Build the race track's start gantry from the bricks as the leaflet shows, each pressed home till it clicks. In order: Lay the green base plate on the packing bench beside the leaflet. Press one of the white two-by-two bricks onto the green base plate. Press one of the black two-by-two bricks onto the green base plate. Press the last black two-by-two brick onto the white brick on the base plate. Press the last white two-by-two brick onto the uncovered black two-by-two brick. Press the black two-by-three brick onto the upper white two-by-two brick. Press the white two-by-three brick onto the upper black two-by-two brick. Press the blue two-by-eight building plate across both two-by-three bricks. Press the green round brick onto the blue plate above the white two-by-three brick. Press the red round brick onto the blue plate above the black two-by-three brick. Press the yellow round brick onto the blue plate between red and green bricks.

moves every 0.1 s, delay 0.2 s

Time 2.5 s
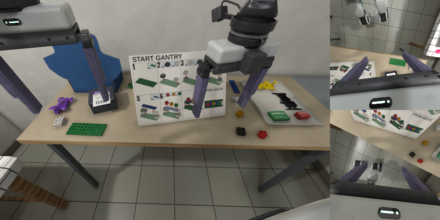C545 R536565318500600500596500527128e603488284 L449551308500600500404500472128e396497256 E484545

hold
Re498496498
Re495491494
Re493488492
R503500498500501500460 L498501497500499500460
R509501496500504500460 L495503492500496500460
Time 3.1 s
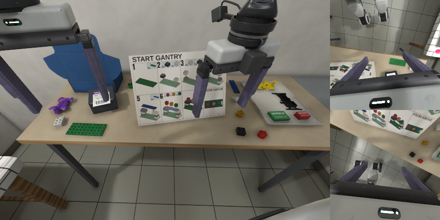C545 R536565318500600500596500527128e601485282 L449551308500600500404500472128e396497256 E484545

R516502493500508500460 L492506488500492500460
R519502491500512500500 L490507485500488500460
R521502491500516500500 L488507484500484500500
R521502491500517499460 L488508483500482500500
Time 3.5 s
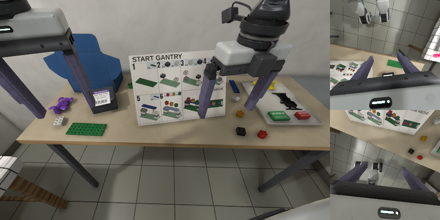C545 R542566315499600500599501516107e606486277 L445553303500600500408500462088e391497252 E484545

R521502491500518499460 L488508484500482500500
R521503490500518500500 L488507484499483500500
R522503490500518500500 L488507483499482500500e489500483
R522502491499518499500e518515487 L489507483500482500500e490500482
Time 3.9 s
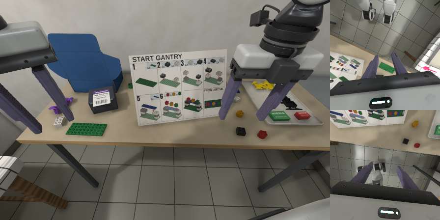C545 R551567311499600501599501489067e615490270 L440557296500600500421500438048e386499245 E484545

R521502491499518499500 L489507484500482500500e490502483
R521502491500518499500 L488508484500482500500e490504484
R521502490500517499500 L488508484500483500500e490504483
R521502490500517500500e514518484 L489507484500483500500
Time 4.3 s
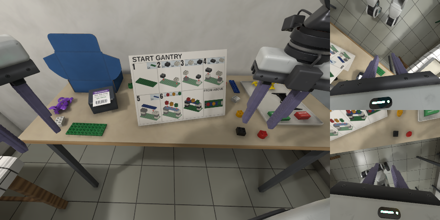C545 R561568307500600500593501462048e623498264 L435560288500600501442501419048e381499237 E484545

R521503490500518500500e513515480 L489507484499482500500
R521503491500518499500 L488508484499482500500
R521502491499518499500 L488508483500482500500
R521502490499518499500 L488507484500482500500
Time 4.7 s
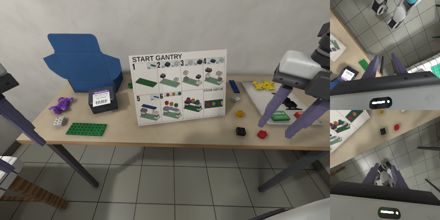C545 R570569303499600501579501439048e629506256 L430563281500600500465500406048e376502229 E484545

R522502490500518500500 L489507484499483500500
R522502490500518500500 L489508484499483500500
R521502490500518499500 L488508483500482501500
R521503490500517499500e496494473 L488507483500482501500
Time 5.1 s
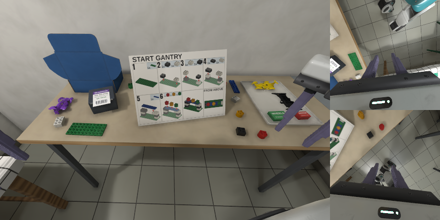C545 R579570299499600500559501419048e631507244 L425567274501600500492500400048e372506221 E484545

R521503491500517500500e497499475 L488507484500483500500
R521502491500516500500e496498475 L489507484500484500500
R519501491500514499500 L489507485500486500500
R515502493500509499500 L491506487499491500500
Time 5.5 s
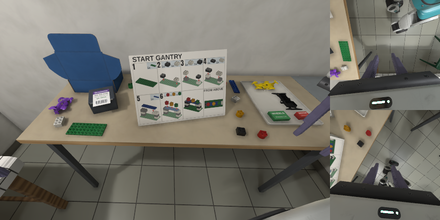C545 R588571295499600500537501407048e629505231 L420570267500600501518501402048e369512212 E484545

R510502495500505500500 L494505491499495500500
R506501498
hold
hold
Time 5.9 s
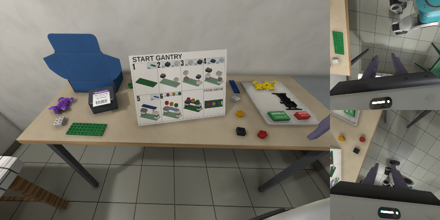C545 R593572293499600501527501404048e628504225 L417572263500600500528500404048e368516207 E484545

hold
R501505500499500499500 L500503507500495500500
R504511499 L500507515500490500500e503491510
R507519499 L501509520500486500500
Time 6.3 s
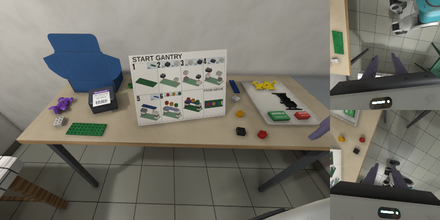C545 R594574293500600500527500404048e628504226 L417573265500600500532500405048e368516209 E484545

R509523498 L501510522500484500500
R509523498 L501511523501483500500
R507521499 L501511523501482500500
R505515499 L501511523501482500500
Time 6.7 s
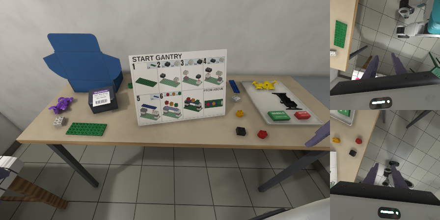C545 R597582292500600500527500404048e628505224 L417577273500600500552500414048e370511216 E484545

R504510499 L501511523500482500500
R502505500 L501511523500482500500
L501511523501482501500e507492519
R500500500 L501511523501482500500
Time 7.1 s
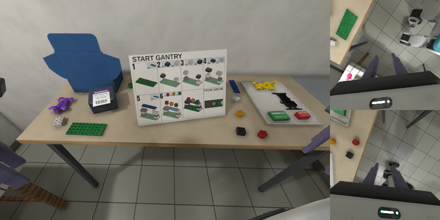C545 R599587292500600500527500404048e628505224 L418582284500600499573499432048e372509225 E484545

L501510522501483500500
L500508518501486500500
L500506513500490500500
L501503507500494500500
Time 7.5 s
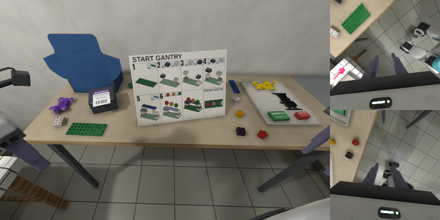C545 R599587291500600500527500404048e628505224 L418586293500600500588500452048e375507232 E484545

hold
hold
hold
B501500500
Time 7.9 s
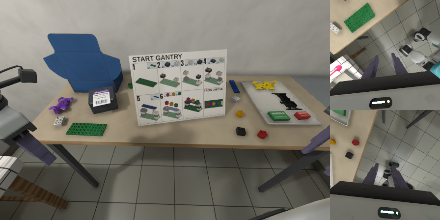C545 R599587292500600500527500404048e628505224 L418587295500600500590500457048e376507234 E484545

B509500496
B523500489
L499501502 B538499482
B549499478
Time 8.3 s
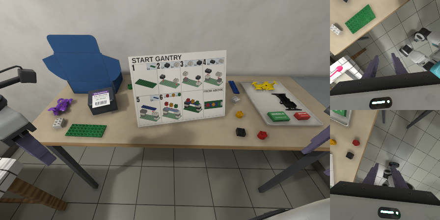C545 R599587292500600500527500404048e628505224 L418587295500600500590500457048e376507232 E484544

L500501502 B553499476
B550499477
B541499481
B527500488
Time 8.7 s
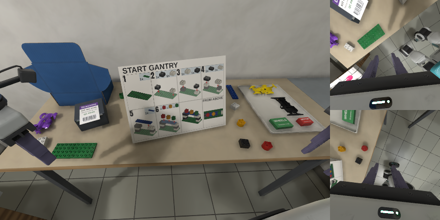C545 R599587291500600500527500404048e628505224 L418587295500600500590500457048e376507234 E484545

L500499498 B511500495
hold
hold
hold
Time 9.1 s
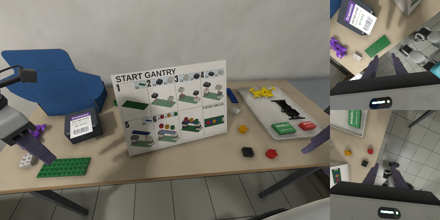C545 R599587292500600500527500404048e628505225 L418587295500600500590500457048e376507235 E484545

hold
hold
hold
L501496507501496499500
L502491516503492499500
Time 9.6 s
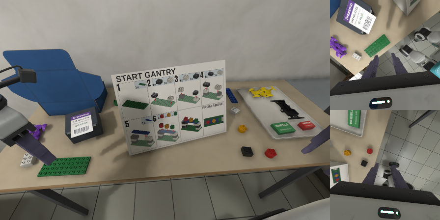C545 R599587292500600500527500404048e628505224 L418587295500600500590500457048e376507234 E484545

L504485527505488499500
L505480535506486498500
L505476543506485498500
L505473548506484499500
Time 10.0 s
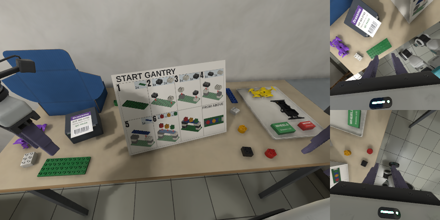C545 R599587292500600500527500404048e628505224 L420581306502600506596500472048e378505238 E484545

L506472549507484499500e522485523
L505472549507484499500
L504471549507484500500
L505472548508485501500
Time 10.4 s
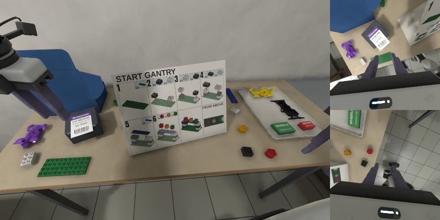C545 R599587292500600500527500404048e628505224 L422570324501599514600500493048e388499249 E484545

L504473546508485501500
L503475543507484501500
L502479537507484502500
L502483530507485503500
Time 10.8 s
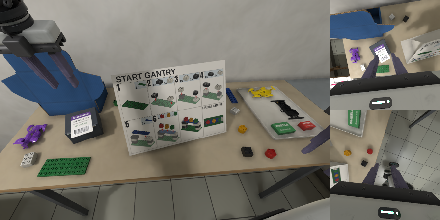C545 R599587292500600500527500404048e628505224 L423558345496597524598500517048e401497260 E484545

L501488522506488502500
L500492514505492501500
L499496507503496501500
hold
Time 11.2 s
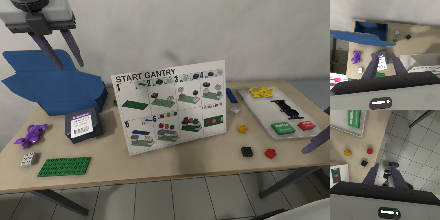C545 R599587292500600500527500404048e628505224 L424552356488595530593500537048e409495265 E484545

hold
L500500500500500500500
hold
L500500500 E502501
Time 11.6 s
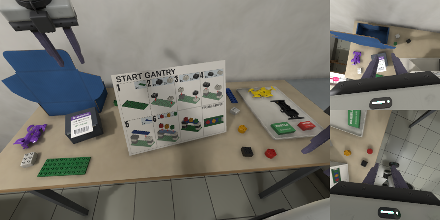C545 R599587292500600500527500404048e628505224 L424551358486594531592500539048e410495265 E484545

E514510
E533523
E543530
E536525
hold
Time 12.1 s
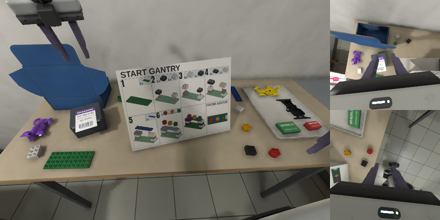C549 R605586282500600500517500401048e627503212 L438549366490594533596500529048e414494275 E490549

hold
hold
hold
hold
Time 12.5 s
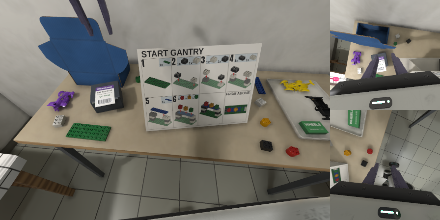C552 R608585275500600500510500401048e625502203 L448548370492594533598500522048e418493282 E494552

hold
R500502507500499500500 L501505494500502500532
R500505515500498500500 L502510488499505500500
R500508525500497500500 L502514484499508500500
R501511533500497500500 L503517481499511500500e480499490
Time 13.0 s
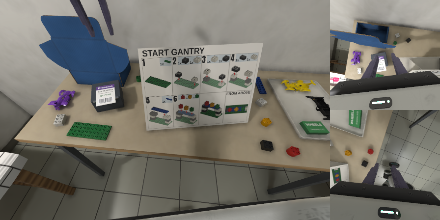C552 R608586278500600500512500401048e627503207 L448551368493594533598500519048e415493281 E494552

R502514541500496500500 L504518479498515500500e479500489
R502515547500496500500 L504518478498516499500
R501516549501496500500 L504518479498517499500
R501516549501496499500 L504518479498517500500
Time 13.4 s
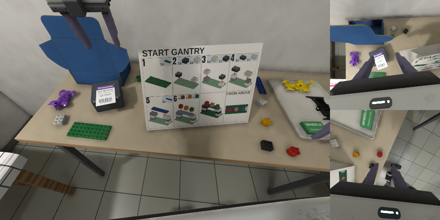C552 R609592298499600499518499402048e635513226 L450559358501595532600500495080e405493277 E494552

R502515549501495499500 L504517478498517500500
R503516550501495500500 L504517478498516500500
R502516550501496499500 L503518478498516500500
R501515550501496499500 L502519479498517501500
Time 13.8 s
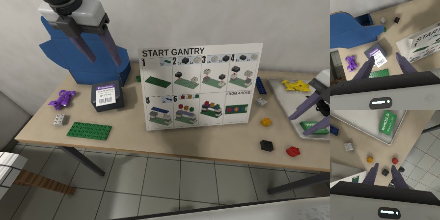C552 R609599319499600499524499403048e636536247 L452567348509595529595500470080e397497273 E494552

R501515550501496499500e479533544 L501519479498517501500
R502515549501495499500 L501519479498517500500
R503513546501495499500 L500519479498517500500
R503512542501496499500 L499519480498516501500
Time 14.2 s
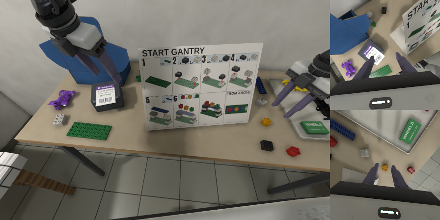C552 R610606340499600498530499405048e627552267 L452575339515596523584500446080e391501271 E494552

R502509536502496498500 L499520480498516501500e490508495
R502507529502495498500 L498520480498517501500
R502505521 L496520480498517501500
R502503514501498500500 L495521481499517501500
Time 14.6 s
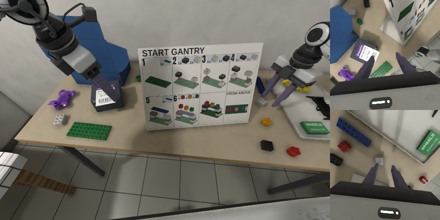C552 R610611354500600499536499407048e617555280 L452584330518597517568500427080e386506268 E494552

R501501508501499500500 L494521482499516501500
L492520483499516501500
L491520484499517502500
L489521486499517502500
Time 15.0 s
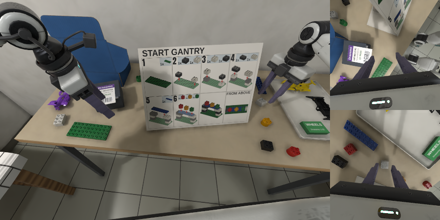C552 R610611357500600499537500407048e614555283 L449592323520597512550500414080e381511266 E494552

L485521488499516502500
L483520491499516501500
L481519494499517501500e494509495
L479518497499517502500e496508497
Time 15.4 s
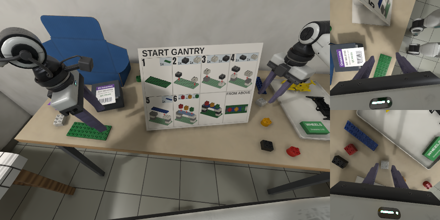C552 R610611357500600500537500407048e615555283 L442602318520598505523500403080e378517263 E494552

L478516499500517502500e496509497
L477515501500516502500e496506496
L477513504500514501500
L478511505500512501500
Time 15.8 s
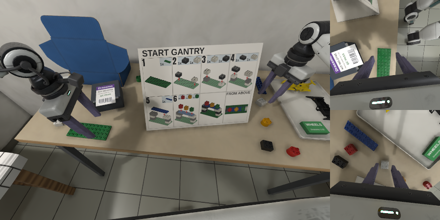C552 R610611357500600500537500407048e615555283 L432609318518598500499500400080e376520262 E494552

L482509505500508501500
L488506504500505501500
L494503502
L498500501
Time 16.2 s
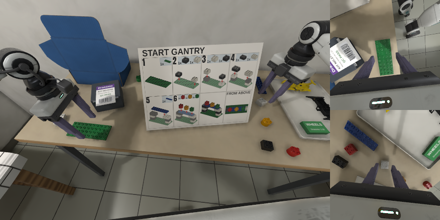C552 R610611357500600500537500407048e615555283 L426612319517598497487499401080e375523261 E494552

hold
hold
L498506502
L496512503
L497516502
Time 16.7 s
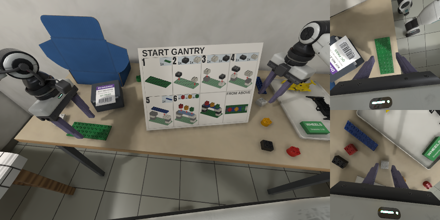C552 R610611357500600500537500407048e615555283 L425612320517599498488500401080e375523261 E494552

L499516500
L500513500
L499510500
L499505500
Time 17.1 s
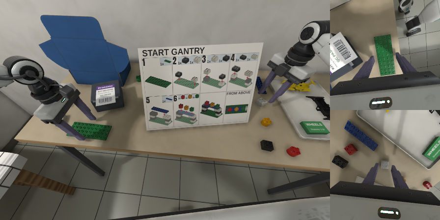C552 R610611357500600500537500407048e615555283 L424620320517599497488499401080e376526263 E494552

hold
hold
L500500500500499500460
L500500500500500500460
